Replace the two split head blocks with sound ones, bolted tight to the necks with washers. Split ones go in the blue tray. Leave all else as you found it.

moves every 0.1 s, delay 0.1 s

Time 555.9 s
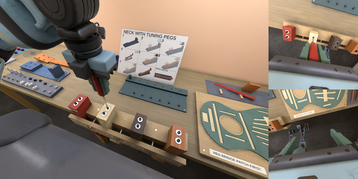C548 R602540242500600501594500465110e625505171 L475559303500600500595500469026e402526315 E520548

L499499499501471499500
L499501498500471500500
L499500498500472500500
L499499499500472500500
L499500499500471500500e496492496
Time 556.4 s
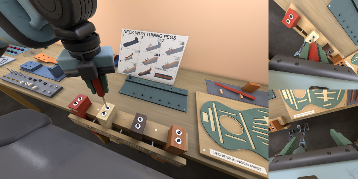C548 R602540242500600501594500465110e625506171 L475559302500600500598500522026e401524314 E520548

L499500498500471500500
L499500498501471500500
L499500498500471500500
L499499498500471500500
L499499498500471500500
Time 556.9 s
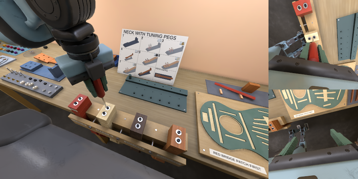C548 R602540242500600501594500465110e625506171 L474559301500600500572500570026e399521313 E520548

L499500498501471500500
L499500498501471500500e498492496
L499500498500471500500
L499500498500471500500
L499500498500471500500
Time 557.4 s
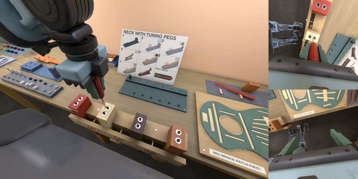C548 R602540242500600501594500465110e625506171 L474560300500600500525500597026e398518311 E520548

L500499498500471500500
L500499498500472500500e497491495
L500500498501472500500
L500500498501471500500
L500499498500471499500
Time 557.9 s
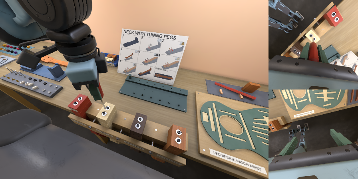C548 R602540242500600501594500465110e625506171 L473559299500600500471499596026e397514309 E520548

L500499498500471499500
L499500498500471500500
L500500498500471500500e500492496
L500500498500471500500
L500500498500471500500
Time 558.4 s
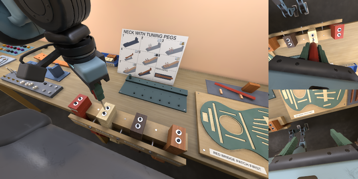C548 R602540242500600501594500465110e625506171 L473559298500600500426500567026e397512308 E520548

L500500498500471500500
L500499498501471500500e501503502
L500499498501471500500
L501500499500471500500
L501500499500471500500
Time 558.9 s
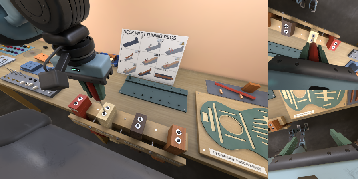C548 R602540242500600501594500465110e625506171 L473559297500600500402500518026e397511307 E520548

L500500499500471500500e500500500
L500500499500472500500
L500500499500471500500
L500499499501471500500
L500499498501471500500e500503502
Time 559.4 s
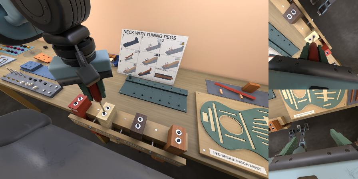C548 R602540242500600501594500465110e625506171 L474559297500600500407500464026e397510307 E520548

L500500498500471500500
L500500500500471500500
L500500500500471500500
L501500499500473500500
L500500499501484500500
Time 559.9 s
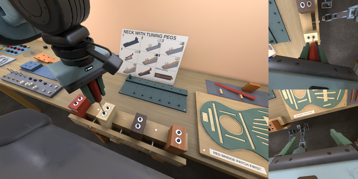C548 R602540242500600501594500465110e625506171 L474559296500600500438500421026e397510307 E520548

L500499500501494500500
L500499500
hold
L500500500
L500502500
L500504499
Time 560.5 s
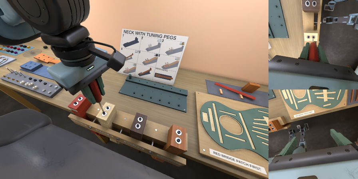C548 R602540242500600501594500465110e625506171 L474559296500600501447500415026e397509306 E520548

L500505499
L500506500499504500500
L499504500499523500500
L499504500500543500500
L499504500500554500500e500510505
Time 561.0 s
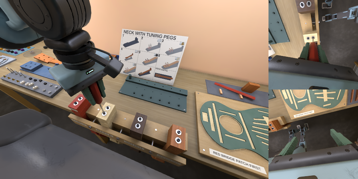C548 R602540242500600501594500465110e625506171 L473561296500600500429500430026e397510307 E520548

L498502500499556500500e500510504
L498501500500556500500
L498501500500551500500
L499501501500532500500
L499501501500512500500
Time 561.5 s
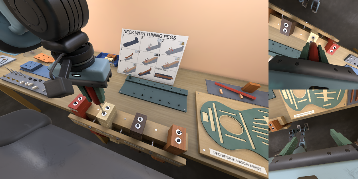C548 R602540242500600501594500465110e625506171 L473561295500600500402500518026e397516310 E520548

hold
hold
L499501500500521501500e502500501
L499501501500543501500
L499501501500552501500
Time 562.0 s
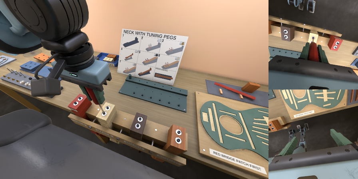C548 R602540242500600501594500465110e625506171 L473562295500600500410501544026e397518310 E520548

L499501501500552500500
L499501502500551500500e501508503
L499501502500551500500
L499501502500552500500
L499501502500552501500
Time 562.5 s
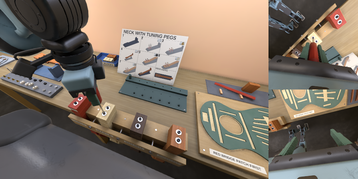C548 R602540242500600501594500465110e625506171 L472561296501600500485500599026e398523313 E520548

L500501502500552501500e503507504
L500501502500552501500
L500501502500552500500
L500501502500552500500e504507503
L501501501500552500500e502498500
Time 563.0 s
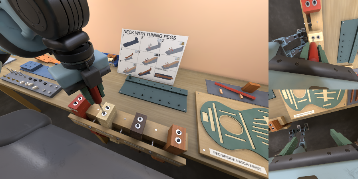C548 R602540242500600501594500465110e625506171 L472561296500600499574500567026e400528315 E520548

L501501501501552500500
Re499500500 L501501501500552500500e501498500
L501501501500552501500e501499501
L501501501500552500500e503501501
L501501500500553500500e502498500
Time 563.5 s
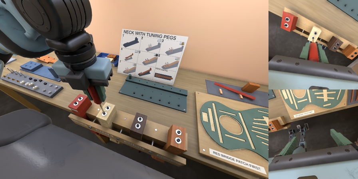C548 R602540242500600501594500465110e625506171 L473562297500600500597500477026e401528315 E520548

L501501500500552500500
L501501500500551500500e500499500
L500501500500552500500e499498499
L500500500500548500500
L500498500
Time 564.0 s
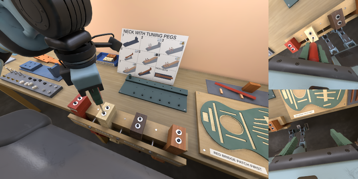C548 R602540242500600501594500465110e624505171 L473561296500600500536499407026e401527315 E520548

L500495501501499500500
L499495501501473500500e497489496
L499498501501455500500e495486494
L499500501501448500500
L499500501500447500500
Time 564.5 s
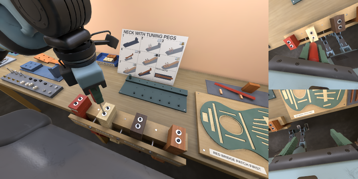C548 R602540242500600501594500465110e624505171 L473561297500600500564500424026e401525315 E520548

L499499500500447500500e495490495
L499499500501446500500
L499499500501446500500e496488494
L499500500500446500500
L499500500500447500500
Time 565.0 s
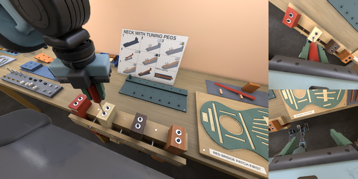C548 R602540242500600501594500465110e625506171 L473560297500600500599500513026e398520312 E520548

L499500499501447500500e496489494
L499500499501447500500
L499499499501448500500
L499499499500448500500
L500500498500448499500
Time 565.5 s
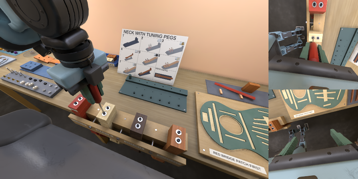C548 R602540242500600501594500465110e625506171 L472560296500600500544500590026e397516309 E520548

L500500498500446500500
L500500498501446500500e498489494
L501500499501446500500
L501499499500447500500
L501499499500446500500e499489494
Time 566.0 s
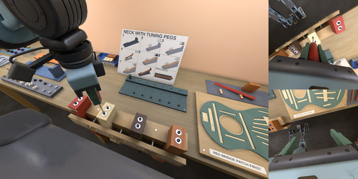C548 R602540242500600501594500465110e625506171 L472560296500600500448500585026e396511307 E520548

L501500499501446500500
L501500499501447500500e500495498
L501500499500448500500
L501500500500449500500e501501501
L501499500501449500500
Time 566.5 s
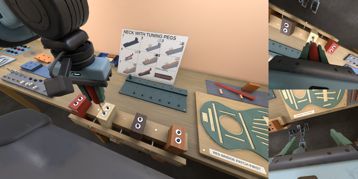C548 R602540242500600501594500465110e625506171 L473561295500600500400500503026e396507305 E520548

L501499500501449500500e501502502
L501499501501448500500
L501502501500462500500e501502502
L501503500500483500500
L500503500e500505503
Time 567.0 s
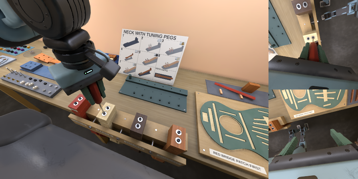C548 R602540242500600501594500465110e625506171 L473561295500600500429500429026e397508305 E520548

L500503500e500505503
L500503500500500500500
hold
hold
L499501500500523500500
L499501500500546500500
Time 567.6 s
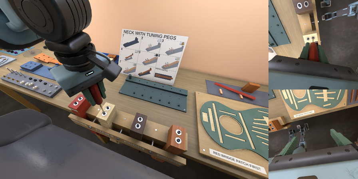C548 R602540242500600501594500465110e625506171 L474562296500600500430500429026e397509307 E520548

L498501500499554500500e500511505
L498501500499555500500
L498501500500555500500
L498501500500555500500e500510504
L499501501499555501500
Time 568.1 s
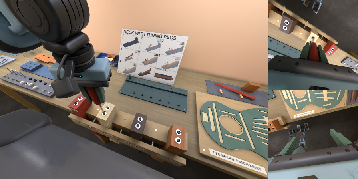C548 R602540242500600501594500465110e625506171 L473562295500600500401500514026e397515309 E520548

L499501501500555501500
L499501501500555500500e502509504
L498501502499555500500
L499501502499555500500
L499501502500554501500e504508504
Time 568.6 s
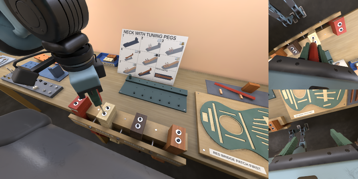C548 R602540242500600501594500465110e625506171 L472562296500600500461500592026e397521312 E520548

L500501502500554501500
L500501502500555500500
L500501502500555500500
L500501502500554500500e504507503
L501501502500554501500
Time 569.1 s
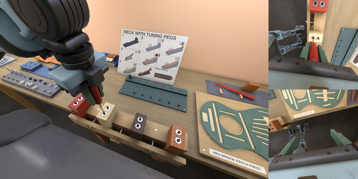C548 R602540242500600501594500465110e625506171 L472562296500600499559500581026e399527314 E520548

L501501501501554500500
L501501501500555500500
L501501501500555500500e506509504
L501501501500555500500
L501501501500554500500
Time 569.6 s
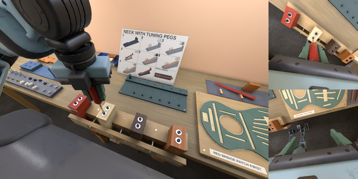C548 R602540242500600501594500465110e624506171 L473562297500600499600500492026e402531316 E520548

L501501500500553500500e506507503
L501501500500552500500e501498500
L500501500500553500500
L500501500500551500500e503505502
L500498500501530500500
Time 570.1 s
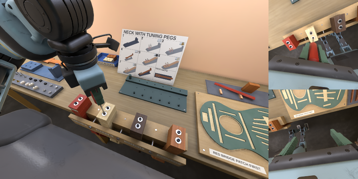C548 R602540242500600501594500465110e625506171 L474562296500600499548499412026e404535318 E520548

L500495501501502500500e496487497
Re500499500 L500495501501476500500e490473491
L499498501501456500500e488475490
L499499501501448500500
L499500501500447500500
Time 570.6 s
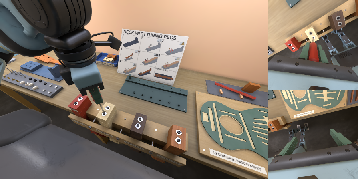C548 R602540242500600501594500465110e624506171 L473560296500600500555500416026e401527315 E520548

L499499501500446500500e495487494
L499500500501446500500
L499500500501447500500
L499500499500447500500
L499499500501446500500e495488494
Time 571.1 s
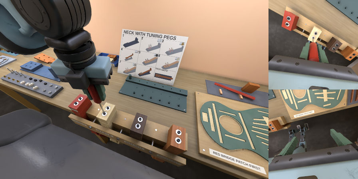C548 R602541242500600501594500465110e625506171 L473561297500600500600500501026e399522313 E520548

L498500499501446500500
L499499498500447500500
L499499499500446500500e495490494
L500500499501447500500
L499500499501448500500
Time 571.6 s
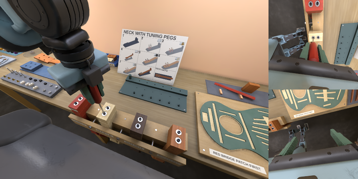C548 R602540242500600501594500465110e625506171 L472561296500600500553500585026e397517310 E520548

L500499498500448500500
L500500498500447500500
L501500499501447500500
L501500499501446500500
L501499498500446500500e499489494
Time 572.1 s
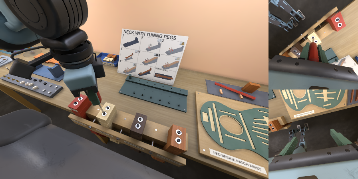C548 R602540242500600501594500465110e625506171 L472561296500600500458500591026e396513308 E520548

L501499499500447500500
L501500500501448500500e499488493
L501500500501448500500
L501499499501448500500e501498500
L502499500501449499500
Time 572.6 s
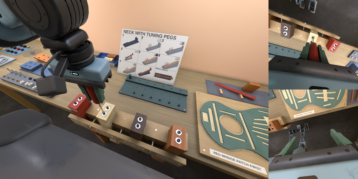C548 R602540242500600501594500465110e624506171 L473560295500600500401500514026e396507304 E520548

L501501501500449499500e501503501
L501500501500449500500
L501500500500460500500
L501502500501480500500e501500501
L500504500
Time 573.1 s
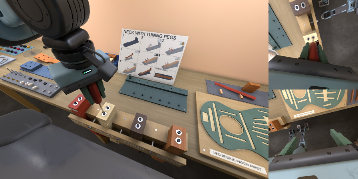C548 R602540242500600501594500465110e624506171 L473560295500600500427500432026e396507304 E520548

L500504500e501508505
L500502500e501508505
hold
hold
hold
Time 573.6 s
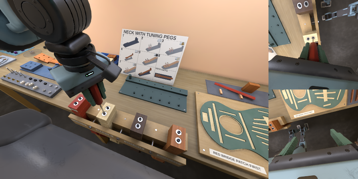C548 R602540242500600501594500465110e625506171 L474562296500600500430500429026e397510307 E520548

L499501500500523500500
L499501500499546500500
L499501500499554500500e501510505
L499501500500555500500
L498501500500555500500
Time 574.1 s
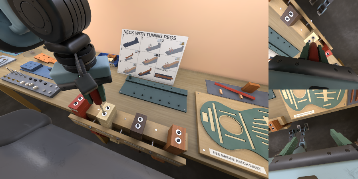C548 R602540242500600501594500465110e625506171 L473562295500600500401500484026e397513308 E520548

L498501501500554500500
L498501501499555500500e501509503
L499501501500555501500
L499501501500555501500
L499501502500555501500
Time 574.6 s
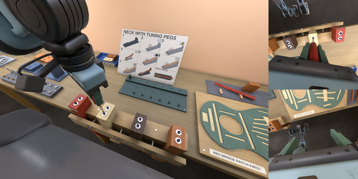C548 R602540242500600501594500465110e625506171 L472562295500600500435500576026e397518311 E520548

L499501502500554500500e501508503
L499501502500554500500
L500501502500555500500
L500501502500554501500
L500501502500555501500e504510505
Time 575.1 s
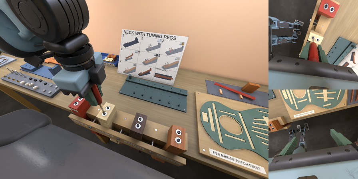C548 R602540242500600501594500465110e625506171 L472562296500600500531500595026e398524313 E520548

L500501502500555500500
L501501502500555500500e505508504
L501501501500554501500
L501501501500554501500
L501501501500555500500
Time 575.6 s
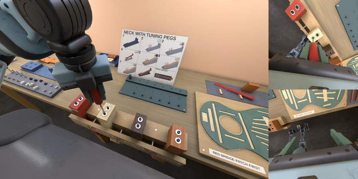C548 R602541242500600501594500465110e625506171 L473563297500600499597500523026e401530316 E520548

L501501501500555500500e505509504
L501501501500554500500
L501501500501554500500e505507503
L501501500501553500500e502498500
L500501500500553500500
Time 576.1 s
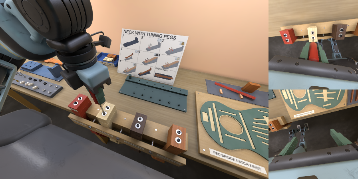C548 R602540242500600501594500465110e624506171 L474562296500600500571500429026e404535318 E520548

L500501500500550500500e504506502
L500498500501530500500e501497500
L500495501501503500500e496484496
Re500499500 L500495501501475500500e490474492
L499498501501456500500e491477491
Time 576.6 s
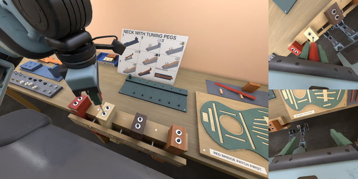C548 R602540242500600501594500465110e624506171 L474561296500600500530500405026e404533317 E520548

L499499501501448500500
L499500501500446500500e493490495
L499499501500446500500
L499499500501447500500
L499500500501446500500e494488494
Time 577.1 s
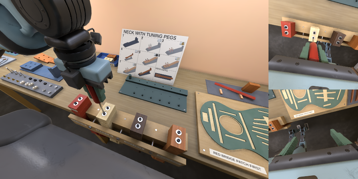C548 R602540242500600501594500465110e625506171 L473561297500600500596500471026e400524314 E520548

L499500500501446500500
L498499499500446500500
L499499499500447499500e495491494
L499500499501446500500
L499500499501447500500
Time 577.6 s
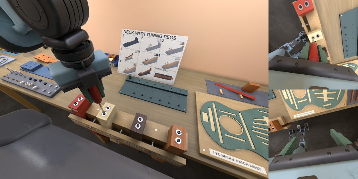C548 R602540242500600501594500465110e625506171 L472561297500600500576500565026e397519311 E520548

L499500499500447500500
L499499499500448500500
L500500498500448500500
L501500498501448500500e499491496
L501500498501446500500
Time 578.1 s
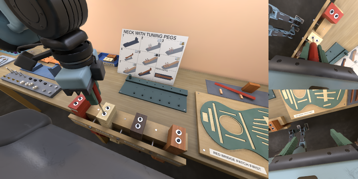C548 R602540242500600501594500465110e625506171 L472561296500600500487500599026e396515309 E520548

L501499499500446500500e498487493
L501499499500446500500
L501499499501446500500
L501500499501448500500
L501500500500449499500
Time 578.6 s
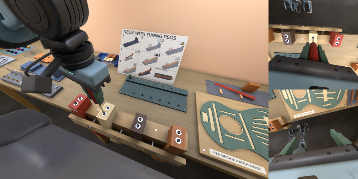C548 R602540242500600501594500465110e625506171 L473561295500600500409500542026e396509306 E520548

L501500500500449500500
L501500500501449500500e502497499
L502499500501449500500e502503503
L502500500500449500500
L501501501500460500500
